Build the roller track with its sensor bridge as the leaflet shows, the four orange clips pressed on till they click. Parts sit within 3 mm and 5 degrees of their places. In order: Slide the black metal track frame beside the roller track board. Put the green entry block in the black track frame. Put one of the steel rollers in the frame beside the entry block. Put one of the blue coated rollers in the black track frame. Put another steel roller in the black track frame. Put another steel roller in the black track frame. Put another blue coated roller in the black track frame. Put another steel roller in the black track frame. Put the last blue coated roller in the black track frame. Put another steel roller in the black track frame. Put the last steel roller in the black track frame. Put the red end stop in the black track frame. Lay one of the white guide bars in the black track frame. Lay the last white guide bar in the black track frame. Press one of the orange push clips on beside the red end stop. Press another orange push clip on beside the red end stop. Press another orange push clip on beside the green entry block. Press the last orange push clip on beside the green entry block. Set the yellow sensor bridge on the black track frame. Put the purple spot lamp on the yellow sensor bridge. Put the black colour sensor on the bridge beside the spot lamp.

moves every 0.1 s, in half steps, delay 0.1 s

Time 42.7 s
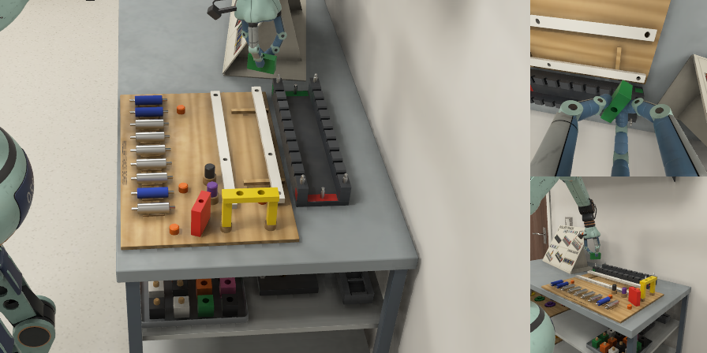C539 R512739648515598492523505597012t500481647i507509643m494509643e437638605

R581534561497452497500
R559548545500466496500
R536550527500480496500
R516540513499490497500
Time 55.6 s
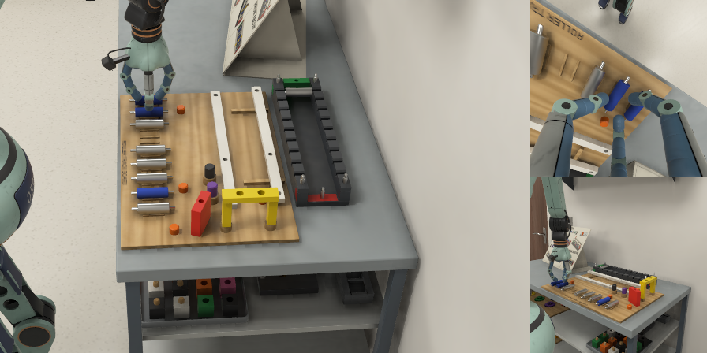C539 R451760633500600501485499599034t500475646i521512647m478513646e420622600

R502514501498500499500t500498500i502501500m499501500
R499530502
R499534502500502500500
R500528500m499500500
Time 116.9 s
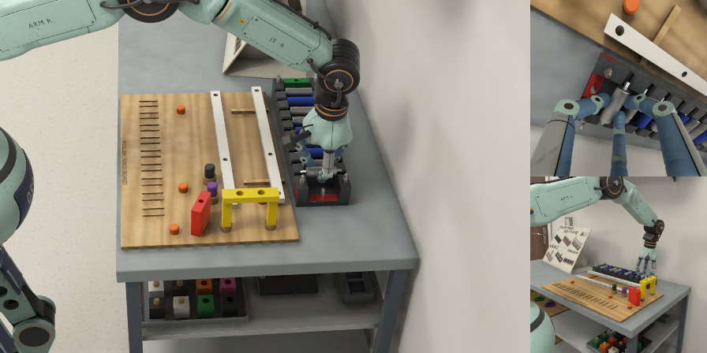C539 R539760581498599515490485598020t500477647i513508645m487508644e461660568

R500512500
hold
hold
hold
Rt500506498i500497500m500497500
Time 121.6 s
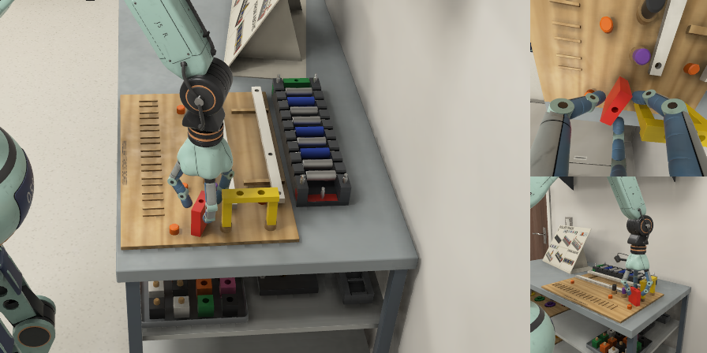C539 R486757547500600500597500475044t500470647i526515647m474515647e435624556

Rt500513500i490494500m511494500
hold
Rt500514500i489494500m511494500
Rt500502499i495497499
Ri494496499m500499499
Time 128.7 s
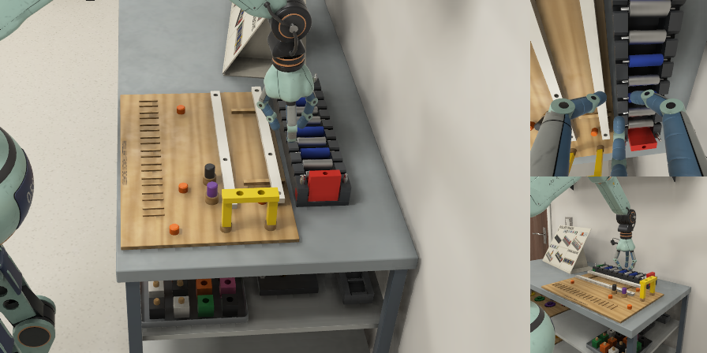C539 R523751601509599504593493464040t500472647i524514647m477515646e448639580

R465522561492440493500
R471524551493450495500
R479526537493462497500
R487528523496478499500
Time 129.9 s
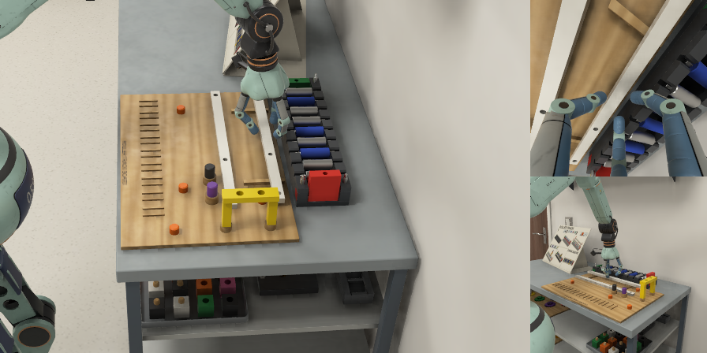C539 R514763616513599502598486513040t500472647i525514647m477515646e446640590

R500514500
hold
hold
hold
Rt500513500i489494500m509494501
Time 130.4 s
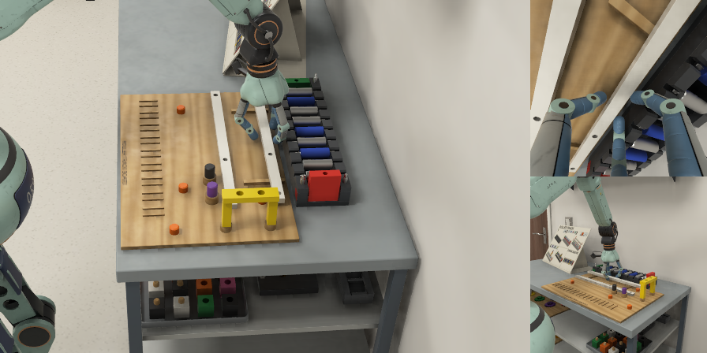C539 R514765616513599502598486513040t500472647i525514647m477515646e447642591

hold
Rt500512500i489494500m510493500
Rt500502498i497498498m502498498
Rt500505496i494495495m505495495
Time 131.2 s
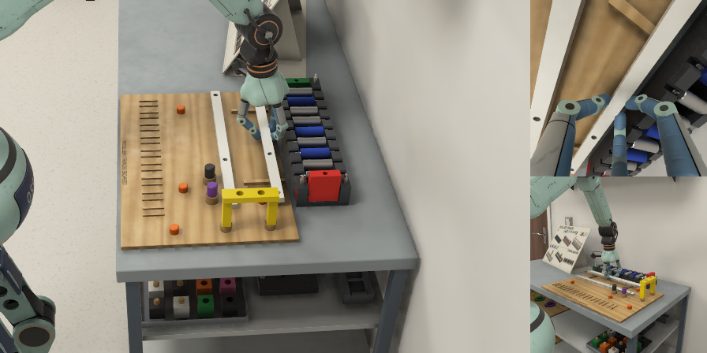C539 R514765616513599502598486513020t500479647i513510644m487510644e447643591

Rm505493497
hold
Ri495493497
hold
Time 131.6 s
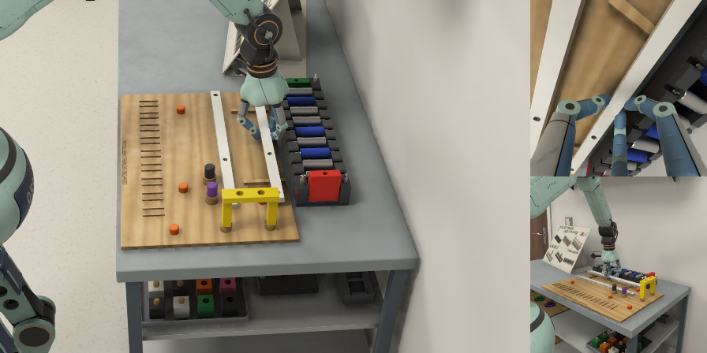C539 R514765616513599502598486513019t500479647i512510644m488510644e447643591

R500494500
R500484500
R502466501i496492497m504493497
R506446500
R516434502
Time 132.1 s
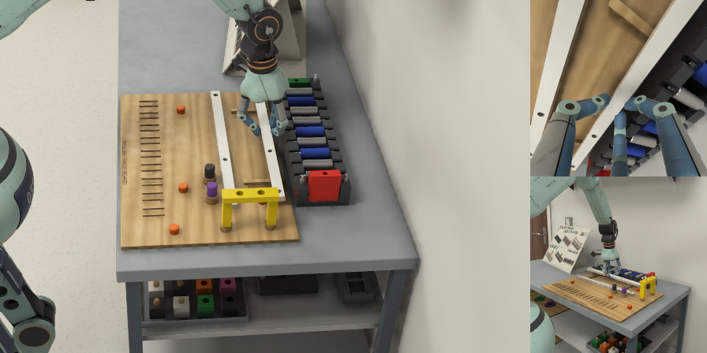C539 R515762616514599502598486513019t500479647i512510644m488510644e446641590

R532434506501500503500
R548446509500500504500i496492497m504492497
R565460511498500506500
R580476515497500507500
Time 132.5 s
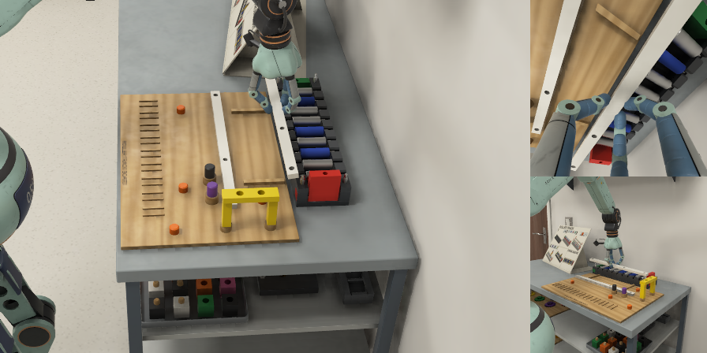C539 R523747617511599502598488513019t500478647i512509644m488509644e447641589

R592492517499500508500
R588508516500502506500i497492497m503492497
R573518512499500504500
R550522509499500502500
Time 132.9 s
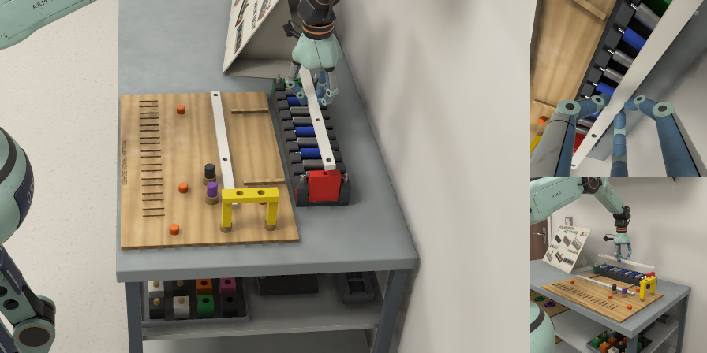C539 R539746620506600501599494513019t500478647i512509644m488509644e456658591

R526522504
R510516502t500513495i498491498
hold
R502500501
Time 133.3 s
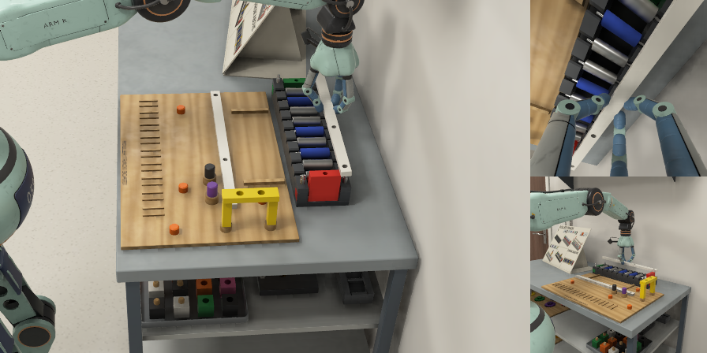C539 R545751621504600501599496513019t500478647i512509644m488509644e461674593

R502500501500500500500
R500500500
hold
R504504501499500502500t500514494i498492498m502492498
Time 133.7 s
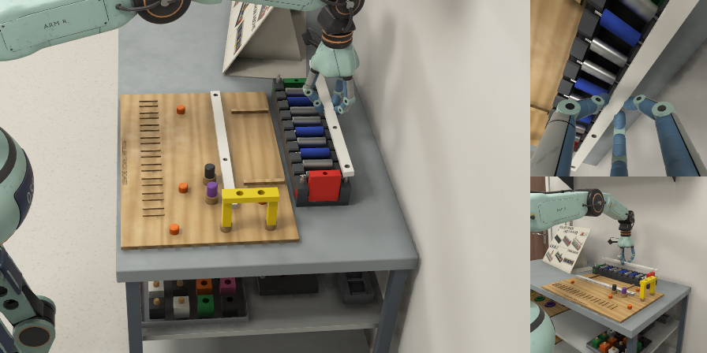C539 R546751621504600501599496513019t500478647i512508645m488509644e462675593

R506514502498502506500
R502524501495502507500
R500530500
R500528500
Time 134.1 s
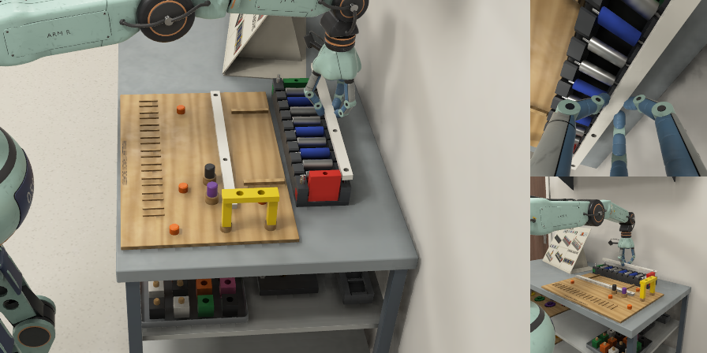C539 R546754622501600499599499512019t500478647i512509645m488509645e463686594

R500520500
R500512500
hold
hold
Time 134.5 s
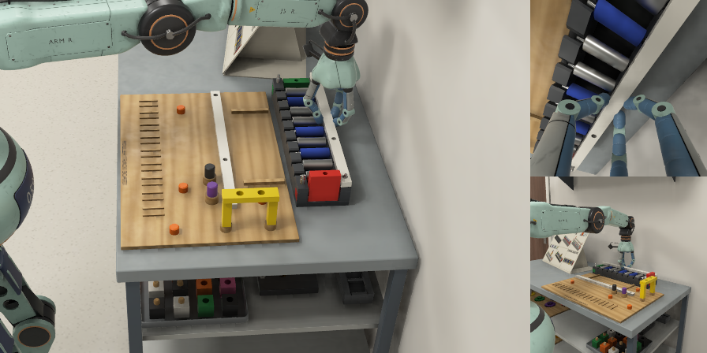C539 R546759622501600498599499512019t500478647i512509645m488509645e463691594

R500500500t500511495i498495498m502495498
Rt500504499i500498500m500498500
Rt500499500i501500500m499500500
Rt500497500i503501500m497501500
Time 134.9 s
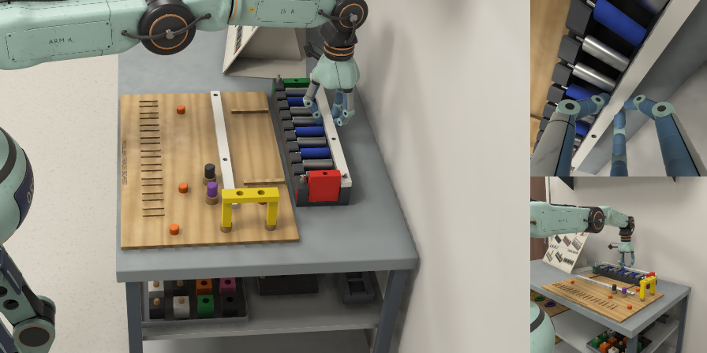C539 R546759622501600498599499512020t500477648i512509645m487509645e463691594

Rt500495500i505502500m495502500
Rt500493499i511505501m490504501
Rt500496499i510504501m490504501
Rt500499499i507503501m493503501
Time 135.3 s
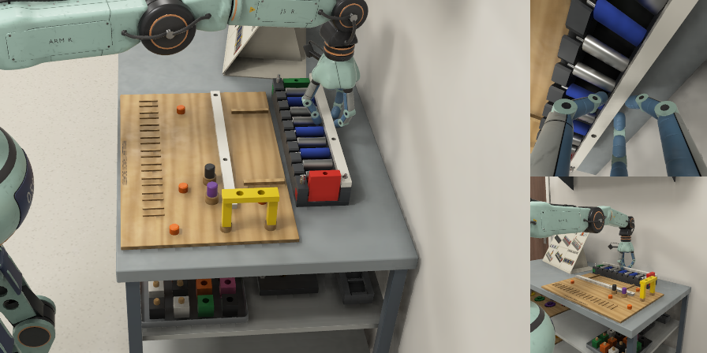C539 R546759622501600498599499512034t500471647i519512646m481512645e463691594

R500498500t500502500m497501501
R500486500
R498472499t500501500
R488462497502500501500
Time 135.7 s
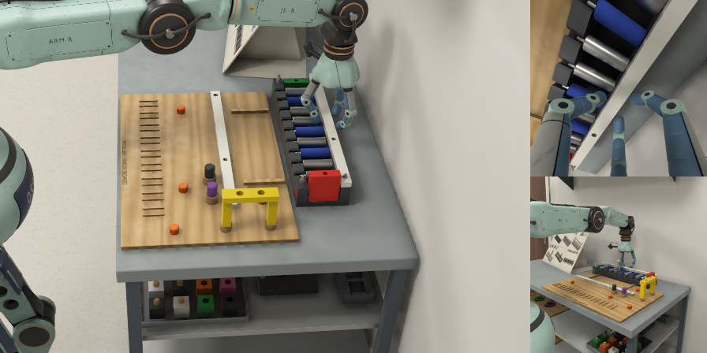C539 R546757622501600498599499512040t500472647i523514646m476514646e463690594

R474462494
R455468488
R434484482
R420494479501498503500
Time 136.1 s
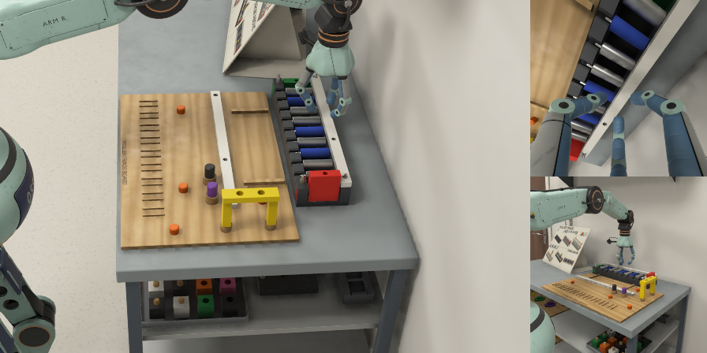C539 R541750620501600499599499512039t500472647i523514646m476514646e460669593

R401504473
R383514470
R373520468500500504500
R373524468
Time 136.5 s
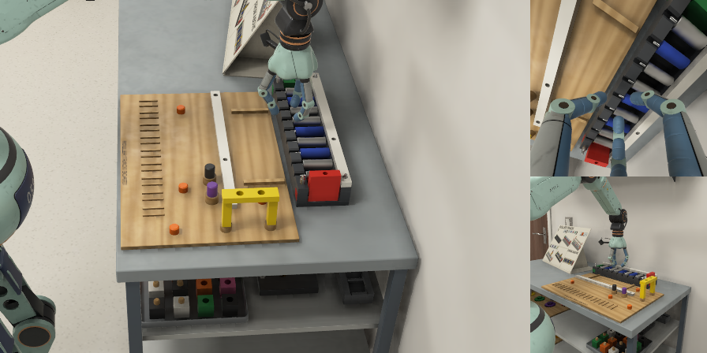C539 R521750615501600500599499513039t500472647i523514646m476514646e449644589

R391530471500498504500
R413534476500498504500
R441534485
R471530493
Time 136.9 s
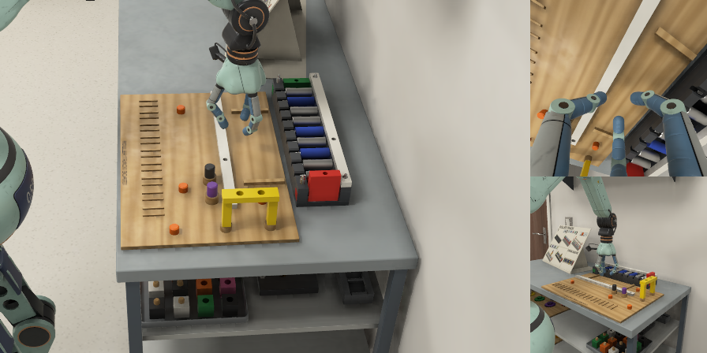C539 R497756609499600500599501513039t500472647i523514646m476514646e440632586

R488520497
R496508499
hold
hold
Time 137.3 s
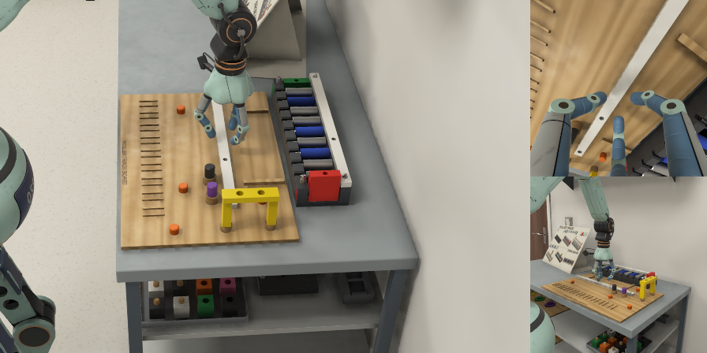C539 R493761608498600500599502513039t500472647i523514646m476514646e440632586

R502514501
R500528500
R500532500
R500526500
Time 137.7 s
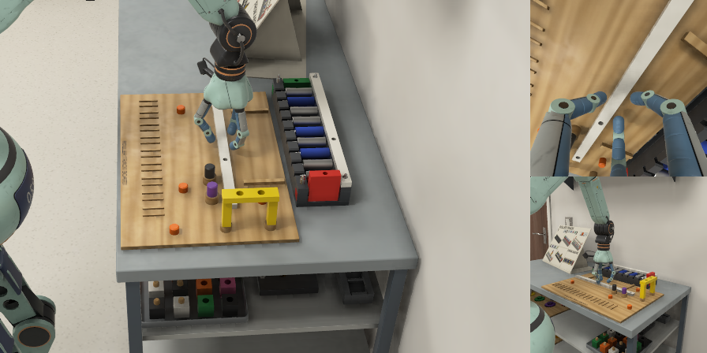C539 R493765608498600500599502513039t500472647i523514646m476514646e442635587

R500514500
hold
Rm499500500
hold
Rt500506500i496497500m505497500
Rt500512500i491494500m510494500
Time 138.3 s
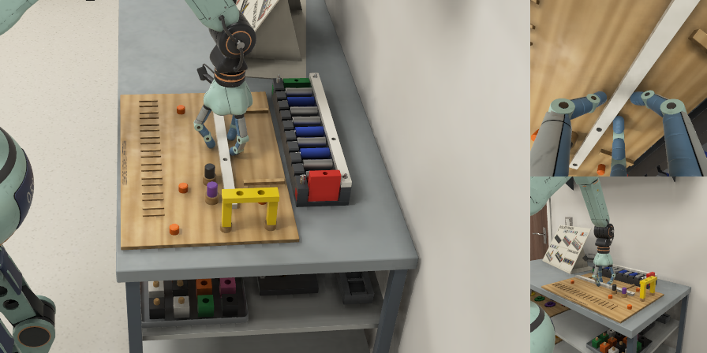C539 R493767608498600500599502513039t500472647i523514646m476514646e443636588

Rt500512500i491494500
Rt500501500i498499500m502499500
R500502500t500503497i498498497m503497497
Rt500507495i493494495m507494495
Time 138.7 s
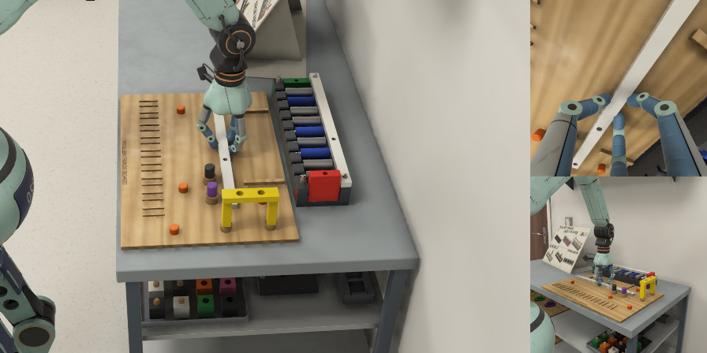C539 R493767608498600500599502513027t500478648i518512647m482511647e443636588

Rt500510495i491493494m509493494
Rt500509496i493494496
Rt500511496i493493497m508493496
Ri495493498m506493498
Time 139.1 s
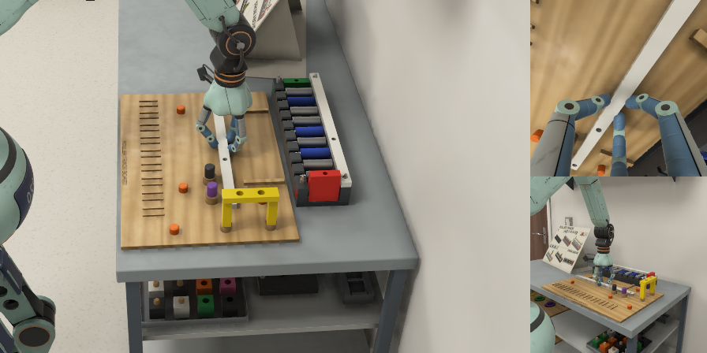C539 R493767607498600500599502513023t500479646i515510644m485510644e443636588

Rm505493498
hold
hold
R500490500i496492497m504492497
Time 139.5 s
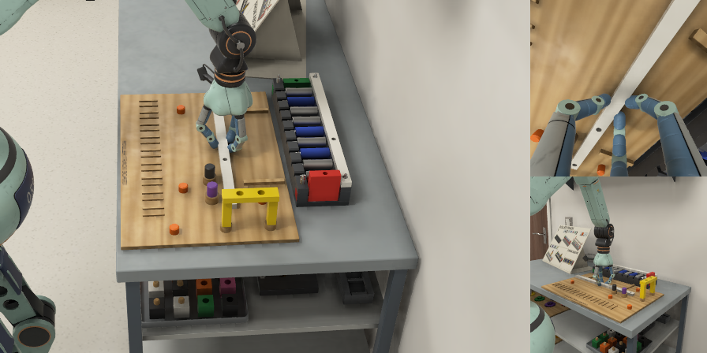C539 R493767608498600500599502513022t500479646i515510645m485510645e443636588

R502476501
R516460504
R534446507
R562440512
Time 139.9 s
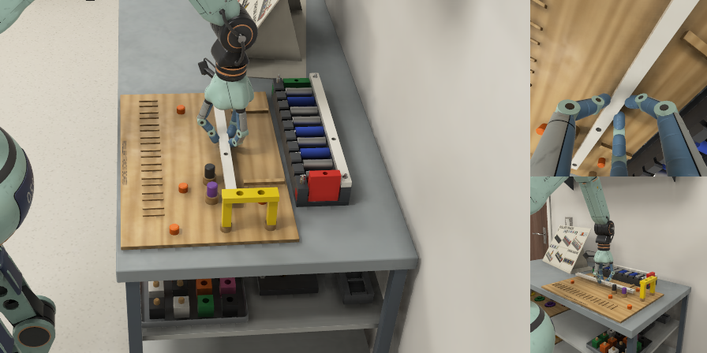C539 R495761608498600500599502513022t500479647i515510645m485510645e441633587

R586444517i497492497m503492497
R598454520
R598464520
R584480516500502500500
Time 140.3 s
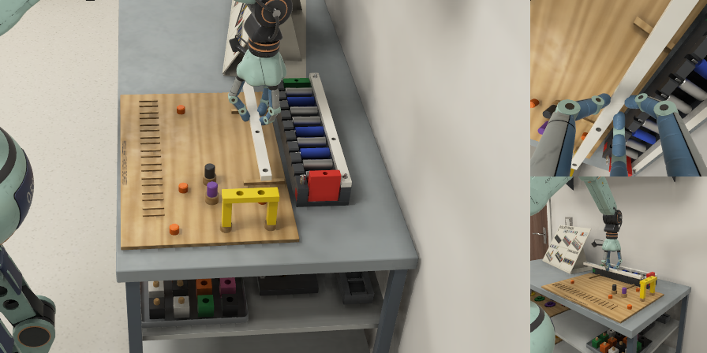C539 R514750612498600500599502513022t500478647i515509645m485509645e447641587

R568496512
R542510508500500500500t500511496i492495496m508495496
R520516504
R506510500
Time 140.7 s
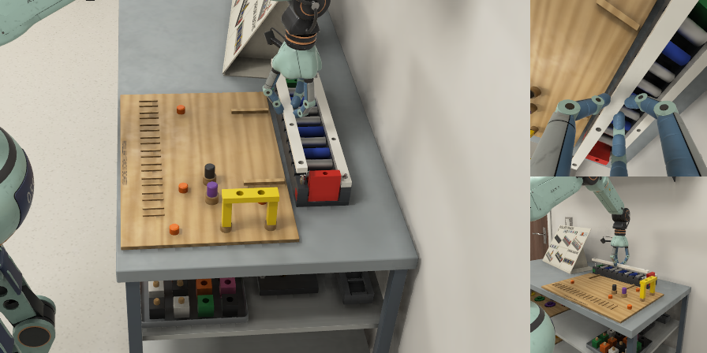C539 R525749614497600500599503513022t500478647i515509645m485509645e452649589

R500504500
hold
hold
R500508500
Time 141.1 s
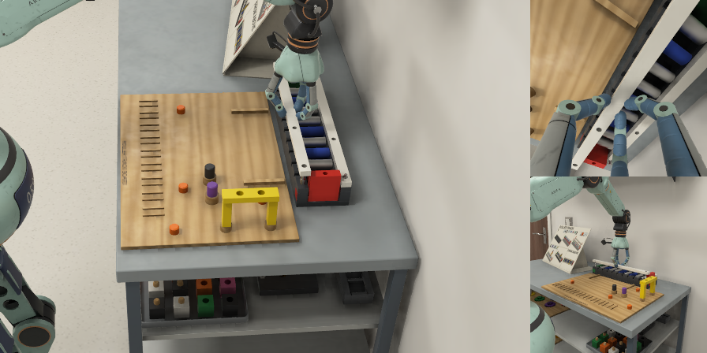C539 R526751614497600500599503513020t500479647i513510644m488510645e453651589

R500520500499502502500
R502528501
R502528501
R500524500
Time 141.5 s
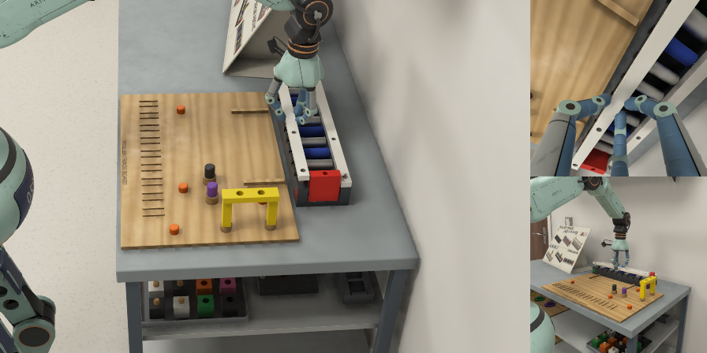C539 R526754614496600500599504512020t500479647i513510644m488510645e454653589

R500516500
hold
R500502500
hold
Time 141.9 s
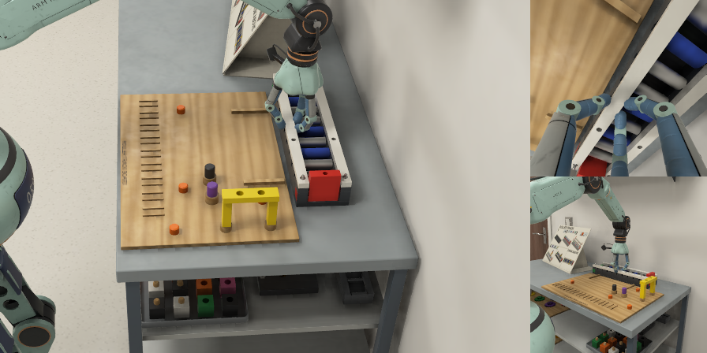C539 R526758614496600500599504512019t500479647i512510644m488510644e455655589

hold
Rt500505498i498497498m502497498
Rt500499500i499500500m500499500
Rt500498500i502501500m498501500
Rt500496500i504502500m496502500
Rt500494500i508503501m492504501
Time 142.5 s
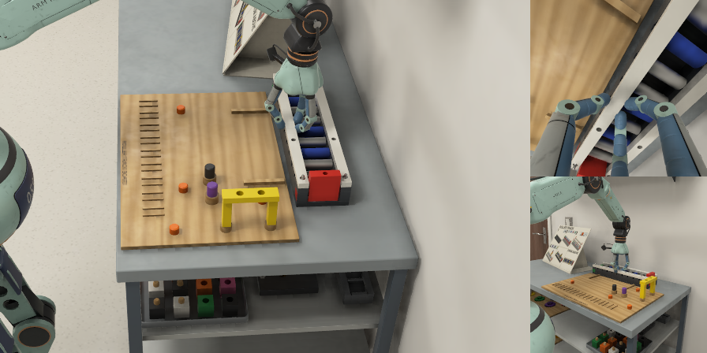C539 R526758614496600500599504512022t500477647i513511644m487511645e455655589

Ri510503502m490503502
hold
Rt500500499i505501501m495500501
R500494500
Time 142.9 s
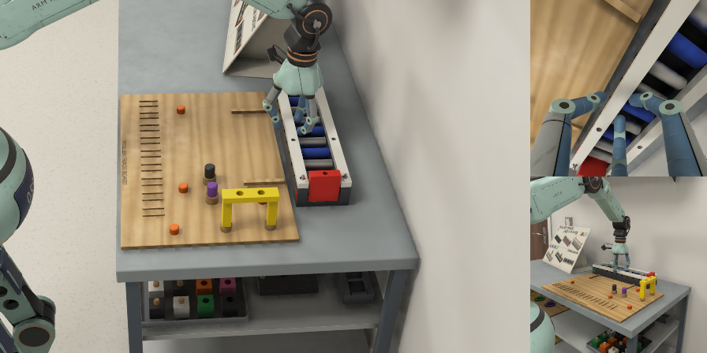C539 R526758614496600500599504512039t500471647i522514646m478514646e455655589

R500480500
R493464495
R480452486500504500500
R457456468500512500500
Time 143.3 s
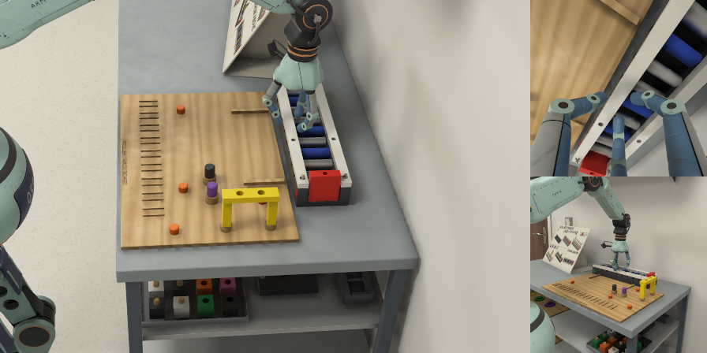C539 R526754614496600500599504512039t500472646i524514646m476514646e454652589

R433472447500520500500
R413488431501526498500
R406500423501530498500
R408506418501530498500
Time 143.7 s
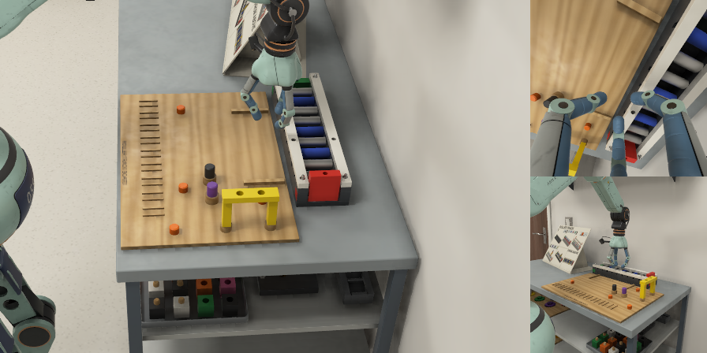C539 R510748601498600501600502496039t500472646i524514646m476514646e442632580

R415510410499530497500
R421512402499530497500
R429512398500530500500
R435512392500530500500
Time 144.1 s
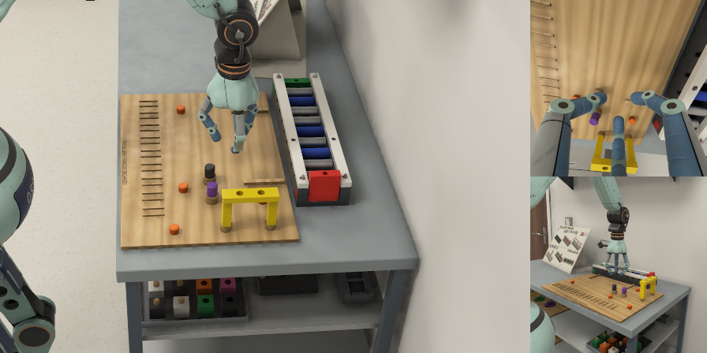C539 R494750584501600501597499476039t500472646i524514646m476514646e434623573

R444514392501530498500
R447516390501530498500
R450520394501528498500
R455524407501524498500
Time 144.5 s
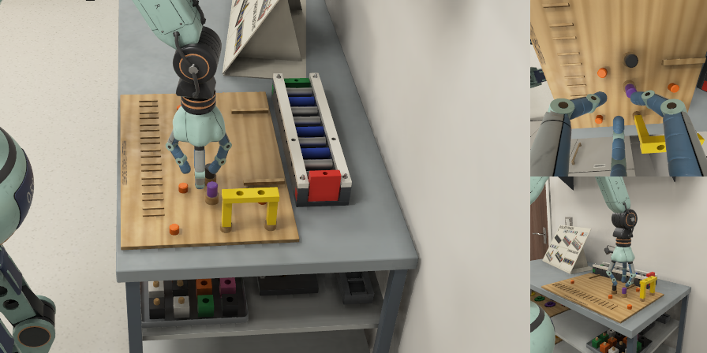C539 R481753561503600502589499454039t500472646i524514646m476514646e429619562

R465528426500520500500
R477530450498512499500
R487528473498506499500
R494518489
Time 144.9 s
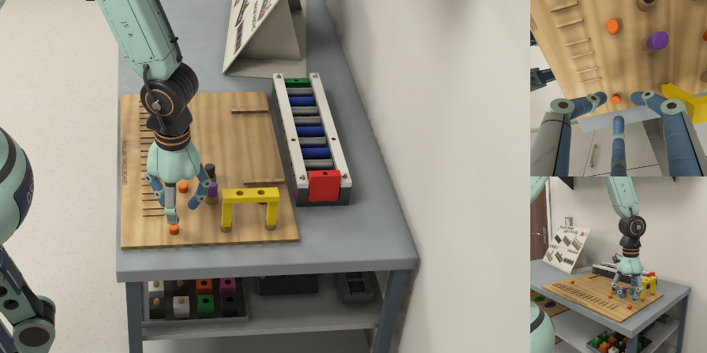C539 R473759543505600503581498441039t500472646i524514646m476514646e430620553

R499508497
hold
hold
R500514500t500503500i497498500m503498500
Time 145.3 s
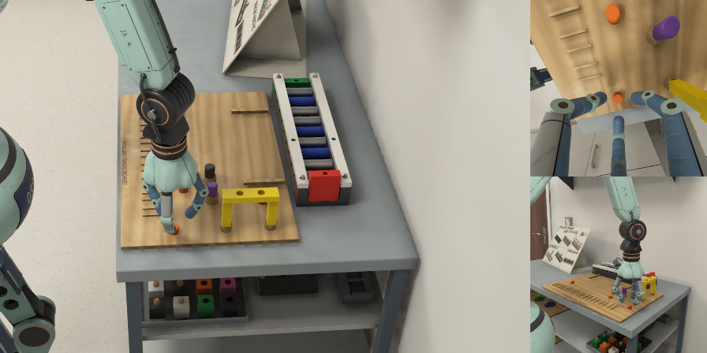C539 R473761542505600502581498441039t500472646i524514646m476514646e430621552

R500526500i497498499m504498499
R500528500i498498500m502499500
R500524500t500502499i497498499m504498499
R500514500t500499501i501500501m499500501
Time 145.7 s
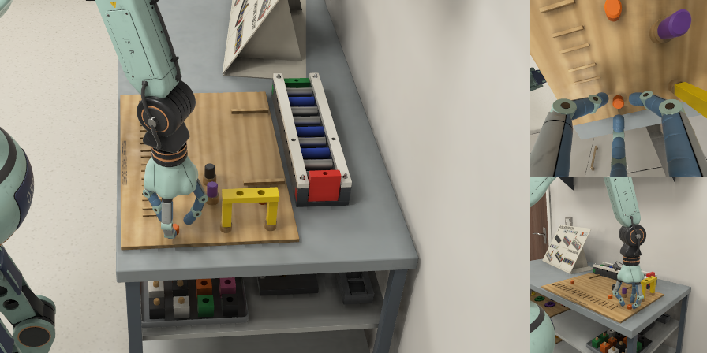C539 R473765542504600502581498441034t500475646i521513646m479512646e434624551

R500504500500502500500t500503499i497498499m504498499
Rt500507498i492495497m508495497
Rt500500501i500500501m499501500
Rt500503501i498499501m502499501
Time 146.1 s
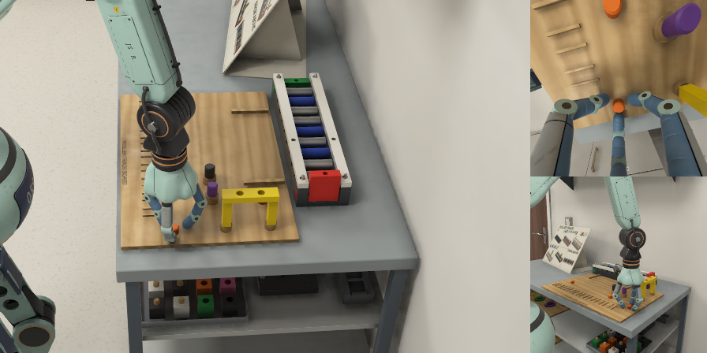C539 R473767542504600502580498440023t500480645i517510644m484509645e435625551

Rt500508502i494496502m506496502
Rt500511500i491495501m508495501
Rt500505498i493496497m506497497
Rt500511494i485491491m515492491
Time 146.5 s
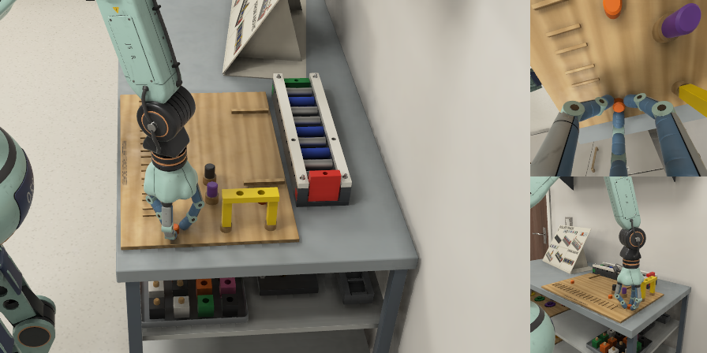C539 R473767542504600502580498440015t500485647i514508648m487508647e435625551

Rt500518489i476486483m523487483
Rt500520489i475486483m524486483
hold
Ri476487483
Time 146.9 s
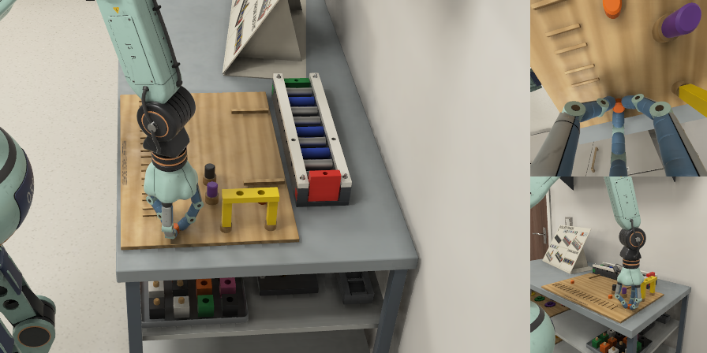C539 R473767542504600502580498440012t500486646i512507646m488506645e435625551

hold
hold
R500486500
R502466501
R504436501
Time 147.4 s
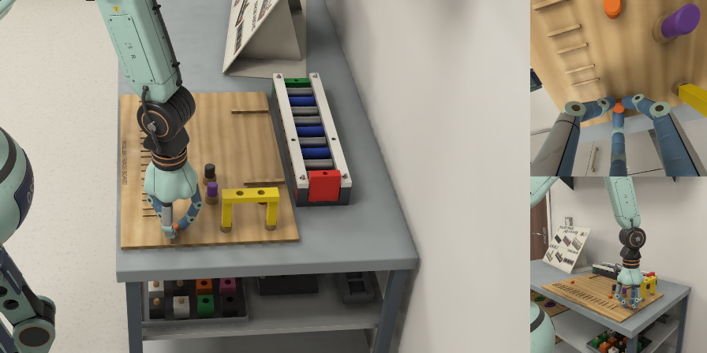C539 R473765542504600502580498440012t500487646i512507646m488506645e432623552

R511412504
R532402513
R558406523499502502500
R585430534499504502500
